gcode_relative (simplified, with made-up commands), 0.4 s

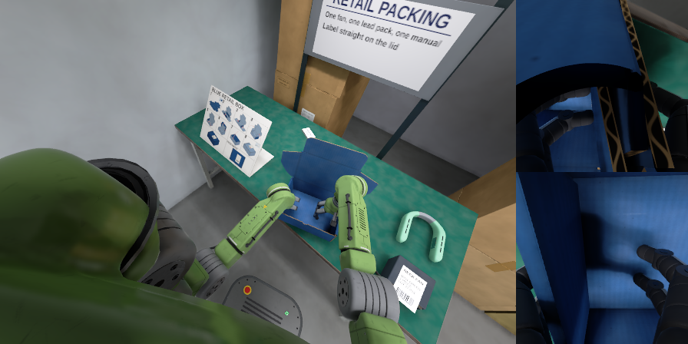R 511 -105 19, 0 -2 -100, -1 100 -2, 77, tips 19 -46 147, 18 47 147, -18 46 147, -18 -46 146. L 511 100 21, 47 1 -88, -2 100 0, 22, tips 18 19 127, 18 -19 127, -18 -16 129, -18 15 126. Base. Camera 94 31 797, 52 26 -81, 44 -90 0

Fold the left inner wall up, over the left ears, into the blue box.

T1 G91 G1 X0.0 Y0.0 Z0.0 A0.0 B0.0 C0.0 S76.5
T1 M100 (index) 0.0 -1.0 -1.0
T2 G91 G1 X-0.4 Y-1.5 Z-1.9 A0.0 B0.0 C0.0 S0.0
T2 M100 (thumb) 0.0 -5.0 -0.7
T2 M100 (index) 0.0 5.5 -1.1
T2 M100 (middle) 0.0 6.4 -2.4
T2 M100 (ring) 0.0 -6.0 -2.0
